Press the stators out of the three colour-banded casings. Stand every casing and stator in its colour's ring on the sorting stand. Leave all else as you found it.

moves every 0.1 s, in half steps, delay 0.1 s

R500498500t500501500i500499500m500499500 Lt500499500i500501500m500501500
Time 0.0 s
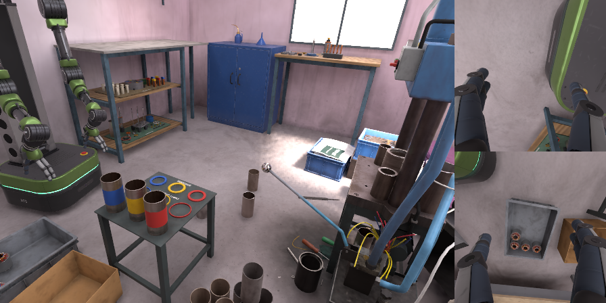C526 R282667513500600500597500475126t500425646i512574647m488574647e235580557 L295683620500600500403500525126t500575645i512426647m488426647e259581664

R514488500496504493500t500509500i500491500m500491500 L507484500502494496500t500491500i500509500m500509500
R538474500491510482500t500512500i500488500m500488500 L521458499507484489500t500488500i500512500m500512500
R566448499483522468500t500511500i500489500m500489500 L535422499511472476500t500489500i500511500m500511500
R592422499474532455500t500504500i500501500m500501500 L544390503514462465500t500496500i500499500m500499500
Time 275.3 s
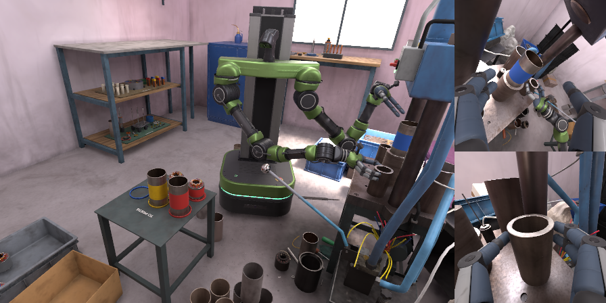C526 R663632485564510424424500435065t500461645i512543646m488543647e551651571 L693578547504530405419445480110t500564646i512437647m488437647e678652605

Rt500535488i500470494m500470494
Rt500536488i500468493m500468493
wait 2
R498486501
R498472501
R499446503500500500500
R499414510500496500500
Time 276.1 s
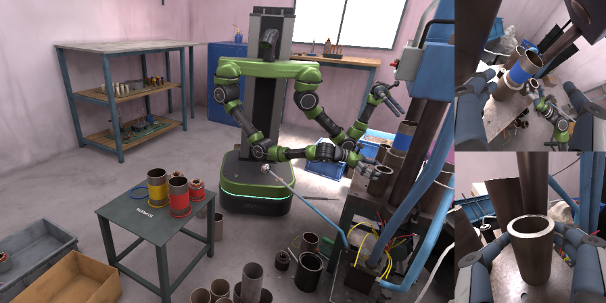C526 R663631485564511424424500435062t500462645i512542646m488542646e552651571 L693578547504530405419445480110t500564646i512437647m488437647e678652605

R500372531499482503500
R498346553501468506500
R489334568500458507500
R477330573496454505500
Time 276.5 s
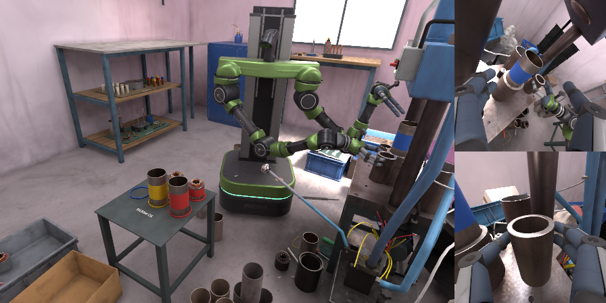C526 R663614490572514432431499428062t500462645i512542646m488542646e554646568 L693578547504530405419445480110t500564646i512437647m488437647e678652605

R472332569493454500500
R472330565489456493500
R485330559486458485500
R503330554487460480500
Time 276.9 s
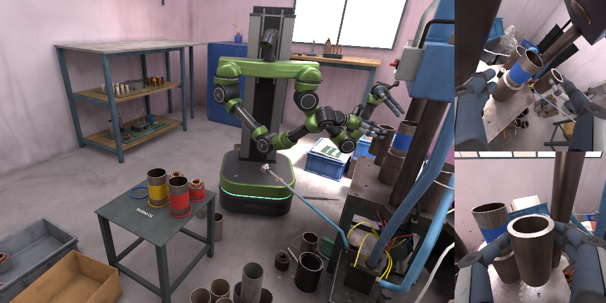C526 R660588501586512450451496413062t500462645i512542646m488542646e556637562 L693578547504530405419445480110t500564646i512437647m488437647e678652605

R535338556491464475500
R564352554496468474500
R597386546501474478500
R620420529502480485500
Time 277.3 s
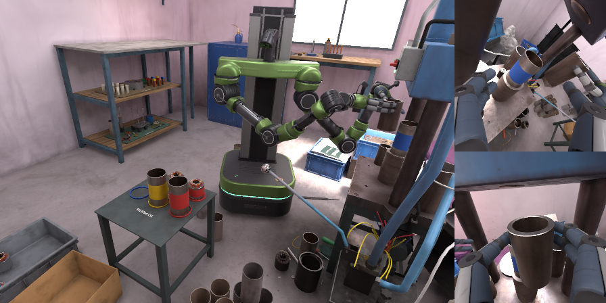C526 R667564510595499468468497405062t500462645i512542646m488542646e561623556 L693578547504530405419445480110t500564646i512437647m488437647e678652605

R615454511
R596478499
R564490493
R541494493
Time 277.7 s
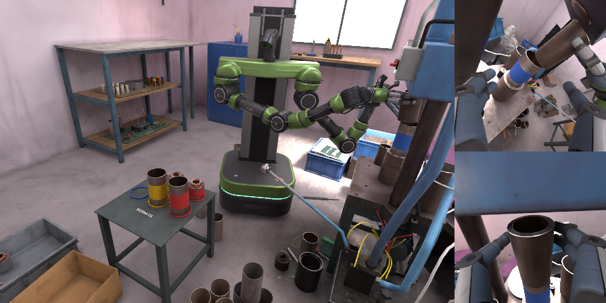C526 R685557511597495475475500403062t500462645i512542646m488542646e569605557 L693578547504530405419445480110t500564646i512437647m488437647e678652605

R521494496
R509492499
hold
hold
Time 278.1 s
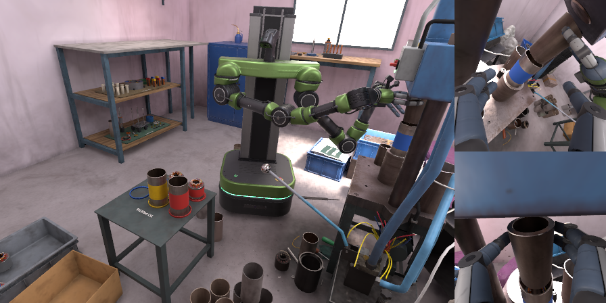C526 R689558510597495475475500403062t500462645i512542646m488542646e571597558 L693578547504530405419445480110t500564646i512437647m488437647e678652605

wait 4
R496490505
R494490506
hold
hold
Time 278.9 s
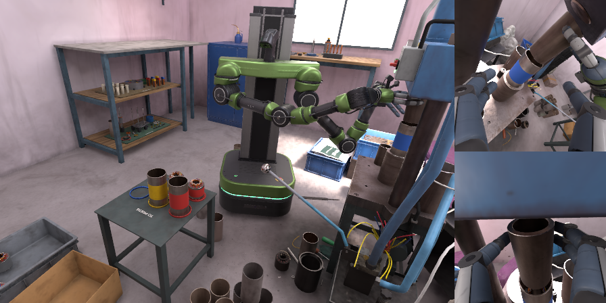C526 R689558510597495475475500403062t500462645i512542646m488542646e571597558 L693578547504530405419445480110t500564646i512437647m488437647e678652605

hold
R498500504499500494500
R498510504498500489500
R498514504498500489500
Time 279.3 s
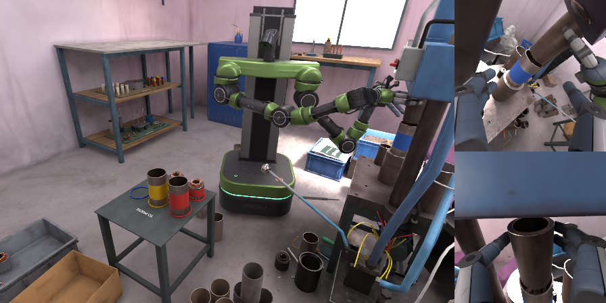C526 R689558510597494475475500403062t500462645i512542646m488542646e571598558 L693578547504530405419445480110t500564646i512437647m488437647e678652605

R496512505497500492500
R493504504
R490500506
R490498504501500502500
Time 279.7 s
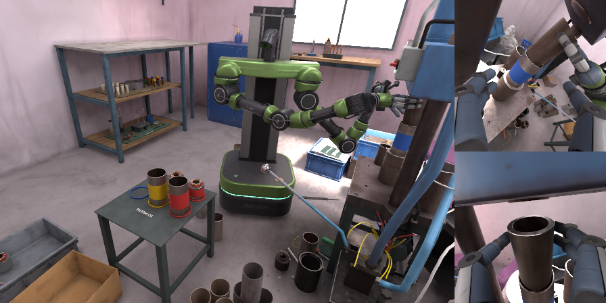C526 R689561511596490475475500403062t500462645i512542646m488542646e570602558 L693578547504530405419445480110t500564646i512437647m488437647e678652605

R493498504501500506500
R501498502502500515500
R508496502504500521500
R514500500506500525500
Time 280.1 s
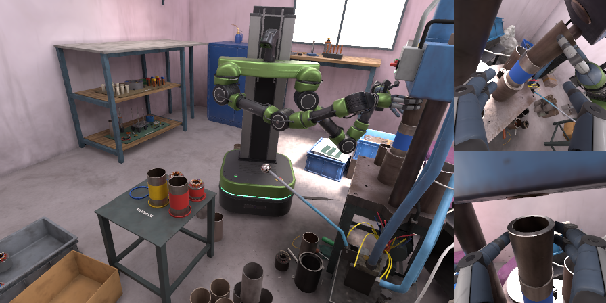C526 R689562511597495475475500403062t500462645i512542646m488542646e570603558 L693578547504530405419445480110t500564646i512437647m488437647e678652605

R514502500505500523500
hold
R502496503
hold
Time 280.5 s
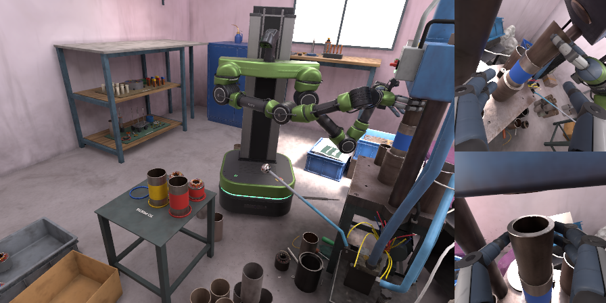C526 R691564510596507475475500403062t500462645i512542646m488542646e571594558 L693578547504530405419445480110t500564646i512437647m488437647e678652605

R497492502500500500500
hold
hold
hold
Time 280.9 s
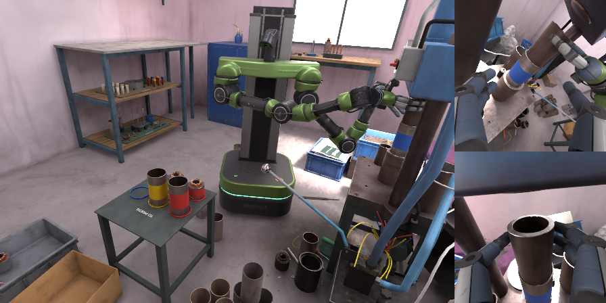C526 R691564510596508475475500403062t500462645i512542646m488542646e571592558 L693578547504530405419445480110t500564646i512437647m488437647e678652605

R498510504501500502500
R499528503
R500546504499500503500
R499554503
R498550504
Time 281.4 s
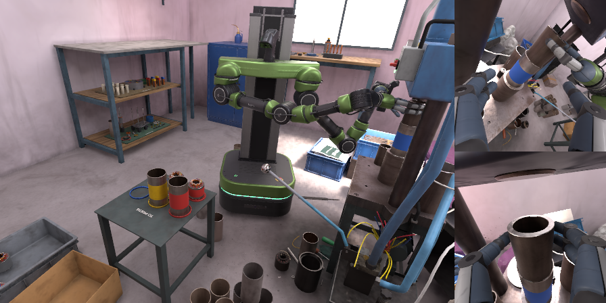C526 R692568510596510475475501403062t500462645i512542646m488542646e571595558 L693578547504530405419445480110t500564646i512437647m488437647e678652605

R497542502
R497530502
R498522504500500500500t500527493i500476496m500476496
R496512505t500509499i500492500m500492500
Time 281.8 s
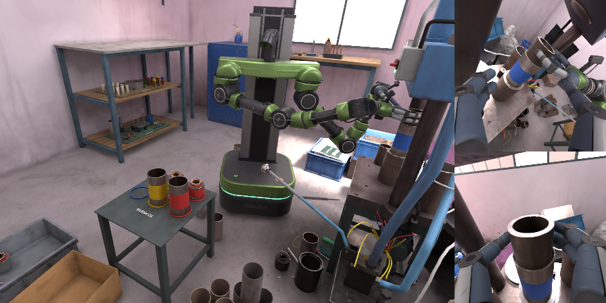C526 R692577510596510475475500403062t500462645i512542646m488542646e571601559 L693578547504530405419445480110t500564646i512437647m488437647e678652605

Rt500499500i500501500m500501500
Rt500498500i500502500m500502500
Rt500497500i500503500m500503500
Rt500497500i500504500m500504500
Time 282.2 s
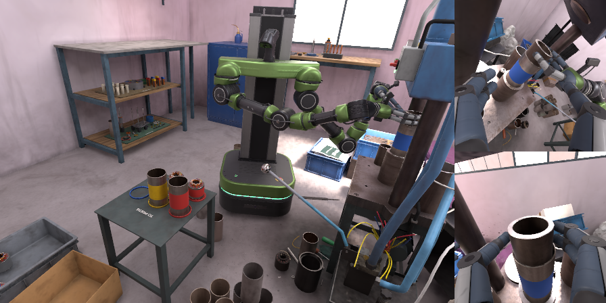C526 R692578510596510475475500403066t500460645i512543647m488543647e571602559 L693578547504530405419445480110t500564646i512437647m488437647e678652605

Rt500492500i500505500m500505500
Rt500494500i500502500m500503500
R498502501i500499500m500499500
Rt500499501
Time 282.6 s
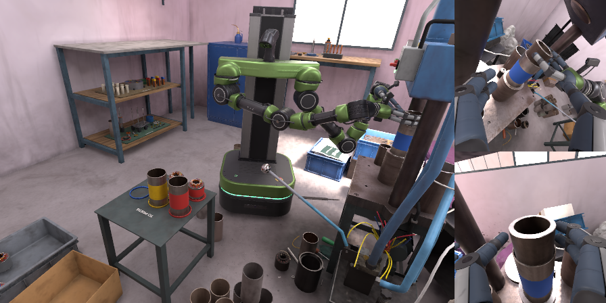C526 R692578510596510475475500403077t500454645i512548647m488548647e571602559 L693578547504530405419445480110t500564646i512437647m488437647e678652605

hold
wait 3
R498498501
R500500500
hold
